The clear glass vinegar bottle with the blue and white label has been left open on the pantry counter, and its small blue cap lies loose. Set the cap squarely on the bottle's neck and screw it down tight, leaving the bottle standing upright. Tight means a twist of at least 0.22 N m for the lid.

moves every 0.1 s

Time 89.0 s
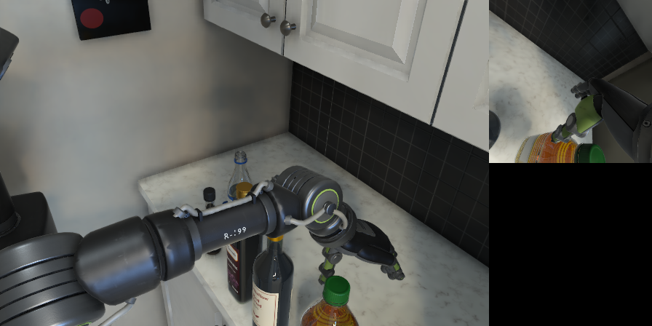C533 R547623366500600500596500529084t516498613i525600610m507602614r489602610l471598591e456576318

R499499501
hold
Rr499492502l500498501
Rr498467499l501481506
Ri501500500r499447479l502457498
Rr500457457l503451476
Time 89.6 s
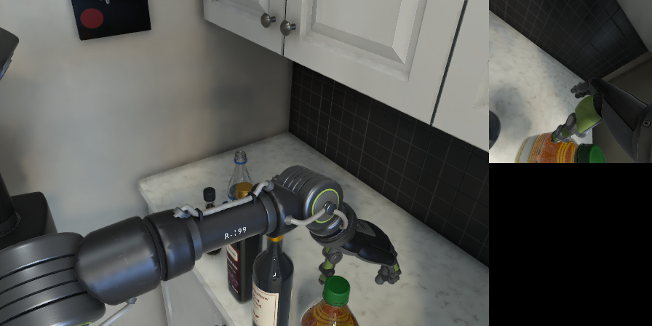C533 R547623366500600500596500529084t516498613i525600610m507602614r487566608l471575597e456576318

Rr501480457l503469463
Rl501491472
Rl500500489
Rr500500497l500500496
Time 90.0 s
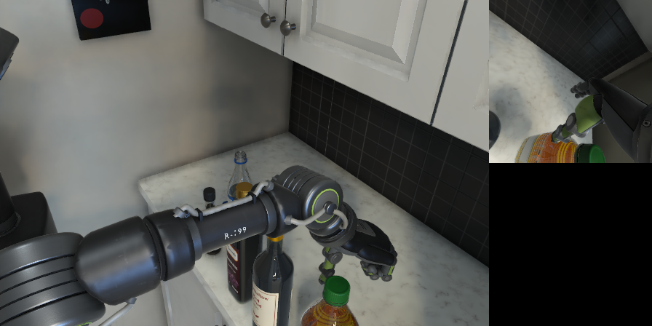C533 R547623366500600500596500529084t516498613i526600610m507602614r488546565l474544561e456576318

Rl500499497e502504495
Rr500500499e506510489
Rl500500499e510516484
R499500501e511519483
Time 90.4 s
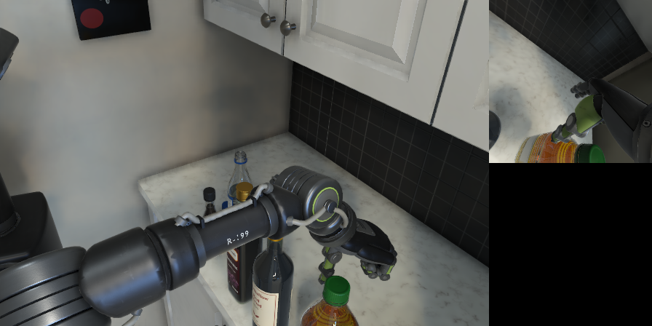C533 R547623366500600500596500530084t516498613i526600610m507602614r488546564l474544558e458579314

Re511520485
Re511520487
Re511520488
Re511520490
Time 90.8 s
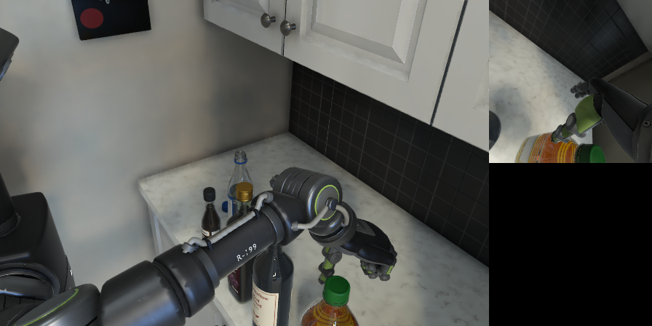C533 R547623366500600500596500529084t516498613i526600610m507602614r488546564l474544558e462587309

Re511521492
R499499502t500503500i500497501m500497500e510518495
R499498508500499500500t500505500i500496501m500495500e506508501
R498497517499498499500t500505500m500495500
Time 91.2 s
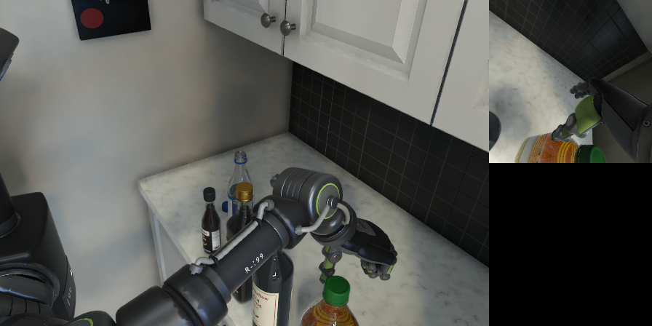C533 R547623367500600500596500530082t516501613i526598611m507599614r488546564l474544558e466593307

R497496531498496498500t500504500m500495500
R495495544498494498500t500503500
R493493553497492498500
R489492557497491497500
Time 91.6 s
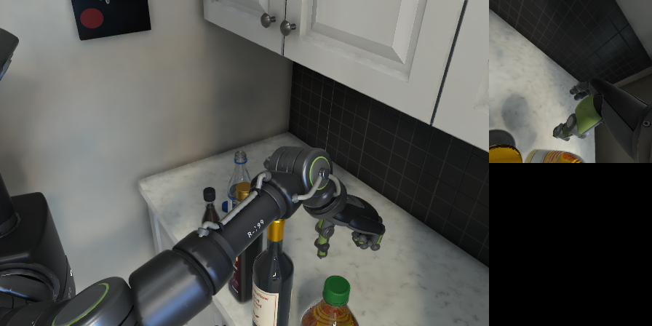C533 R546621382502600497593499537074t516505613i526596611m506595614r488546564l474544558e469589317

R485490558497489496500t500501500e507492533
R481490557496488496500e505494533
R477490555496488496500t500506500i500502500m500497500e503493533
R474489555496488496500t501519499i499496501m500490500r500500498l500500498e499492533
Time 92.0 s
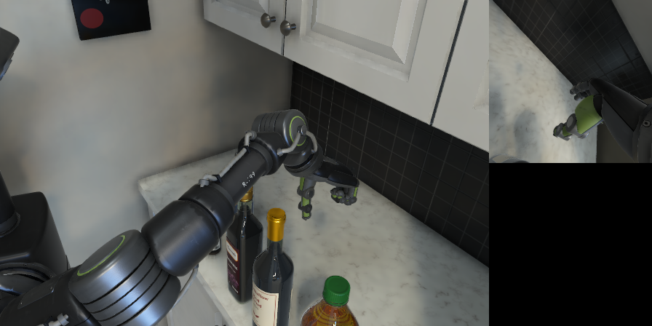C533 R540618404507599493586497550072t516507613i526597611m506594614r488546564l474544558e471586330

R470489554496487496500t500499500i500499500m501500500r500501500l501500500e497493532
R468490552496487496500i500499500r500500501l500500501e496494531
R465491549496487495500m500505500r500500501l500500501e494494530
R464491548496487495500i500501500e492494530
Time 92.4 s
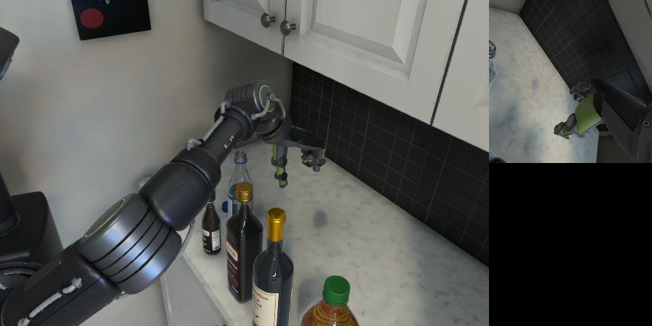C533 R529614424514598489576496565070t516508614i526595611m507593614r488546564l474544558e469584343

R461492547495487496500e491496531
R459493546496487496500
R457496544496487496500
R456499543496487496500
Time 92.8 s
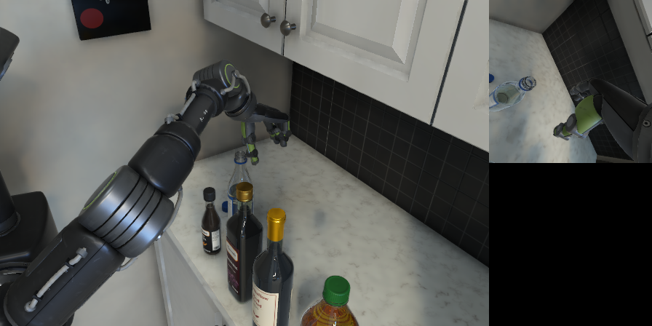C533 R514612442522596486563497577073t516506614i526596611m507594614r488546564l474544558e465582355

R456502541496488496500
R455506540496488496500
R456513538497489497500e488504526
R458520536497490497500e492510525
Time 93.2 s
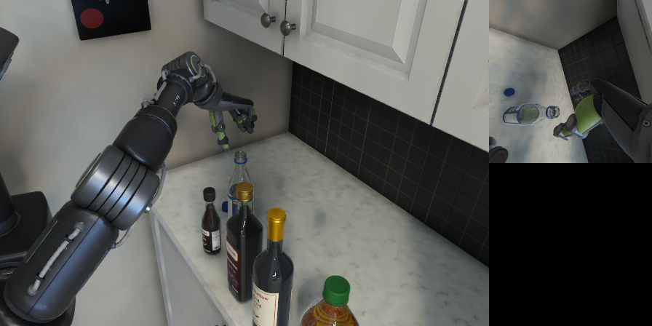C533 R497614458529594484550499587073t516506614i526596611m507594614r488546564l474544558e459582366

R462530532497491497500i500502500e494512523
R468538529498493498500t500514500i500498501m500494500r500500499l500500499e495514522
R478547523499496499500t500500499i500501500m500501500r500500499l500500499e503520518
R488553518t500500499i500499501m500501500r500500501l501500500e510527516
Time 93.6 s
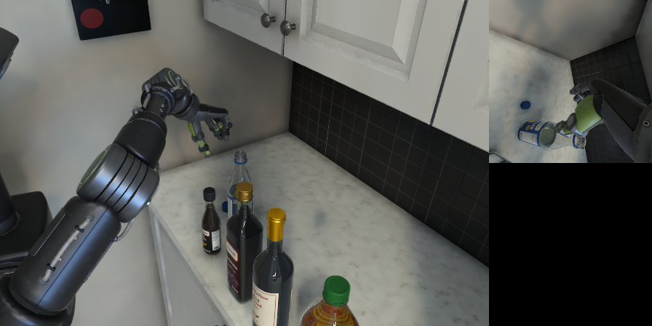C533 R484628470534593484542500591065t516513614i526596611m507591615r488546563l474544558e458588375

R497557513t500493500i500498501m500503500r500500501l500500501e512528513
R504557510e512529510
R510555506e512529507
R513552503e510527506
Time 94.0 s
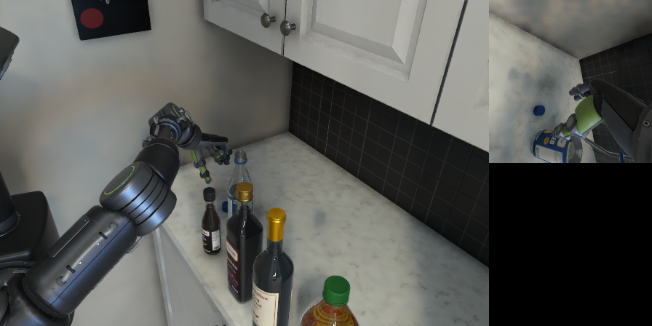C533 R485650474534593484541500591071t516506613i526593612m507594615r488546564l474544558e462599379

R514545501e507522504
R512536501
R508524500
R505515500
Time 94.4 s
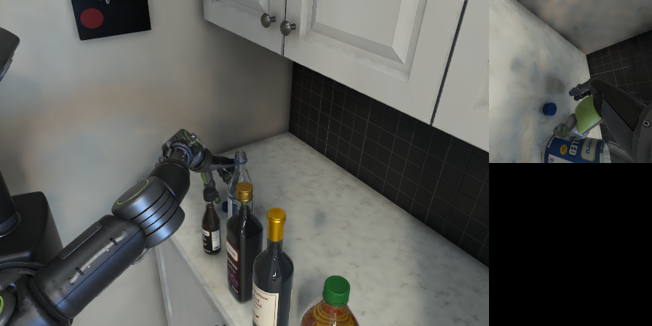C533 R490666475534593484541500591071t516506614i526592612m507594615r488546564l474544558e464606381

R503507499
hold
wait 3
R499499500
R499498500
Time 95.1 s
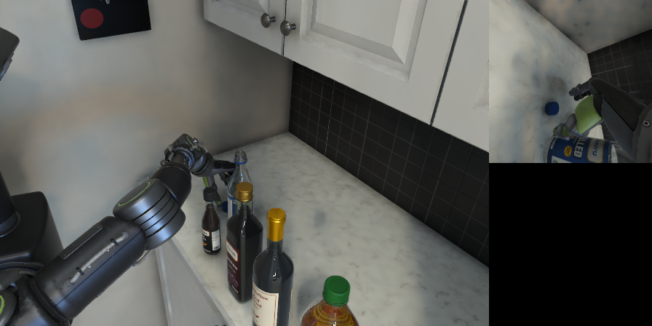C533 R491668475534593485541500591071t516506614i526592612m507594615r488546564l474544558e464607381

hold
hold
hold
R499506501t500503500i500496501m500497500
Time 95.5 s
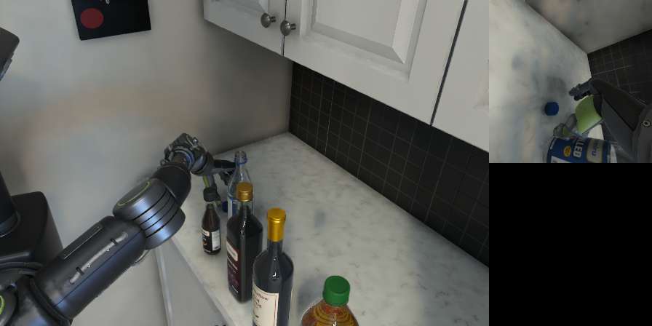C533 R491667475534593485541500591071t516506614i526592612m507594615r488546564l474544558e464607381

R499514503t500508500i500491502m500492500e501512503
R499522503t500511500i500488502m500489500e502518504
R498524503t500511500i500489501m500489500e502520503
R499520502t500510500i500489501m500488500e501517503
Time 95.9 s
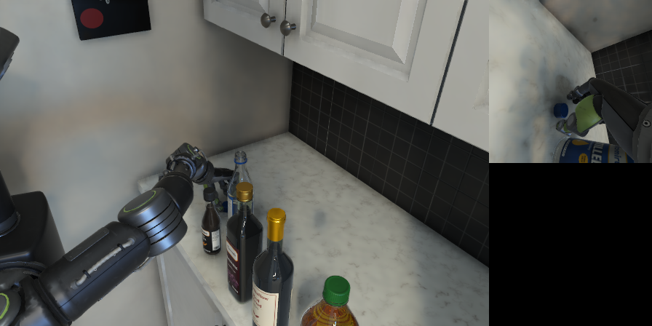C533 R491676476534593484541500591047t516517614i525578614m507582615r488546564l474544558e465613383

R499513501t500509500i500489500m500488500e501512501
R499506499t500510500i500495500m500489500
R499502499t500510500i500497500m500494500
Rt500502499m500498499l500500499
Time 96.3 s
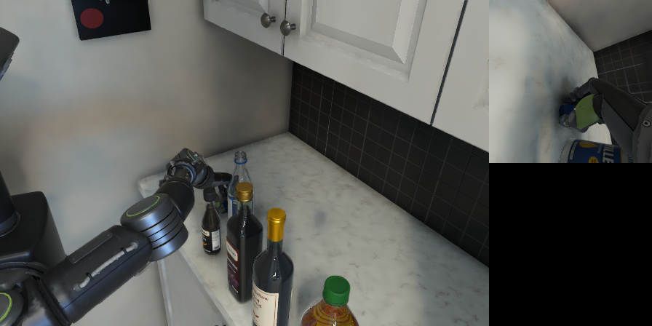C533 R490678476534593485541500591028t516527614i526571614m507571615r488546564l474544558e465616383

Rt501505498i500496499m500496498r500500498l500500498
Rm500495498
Rt500506499i500497500r500500498l501500498
Rt500506499m500496500r500500498l501500498
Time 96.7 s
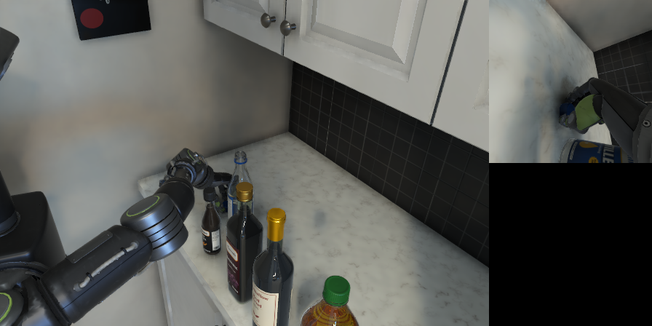C533 R490678476534593485541500591026t516527613i526568613m507570614r488546562l474544556e465616383

Rr500500498
Rr500500498l500500498
R498496500500499500500t500507499i500497500m500495499r500500498l500500498
R496490501501498500500
